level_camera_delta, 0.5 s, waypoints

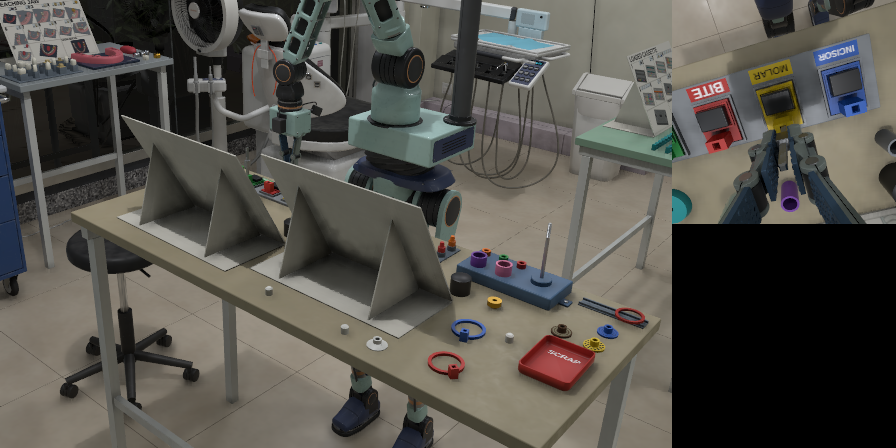R -103 729 1911, 0 100 0, 75 0 -66, 12. Base. Camera 1676, 1 41 91, 100 -3 0

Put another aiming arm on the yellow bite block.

R500500500500500500511 B500500500
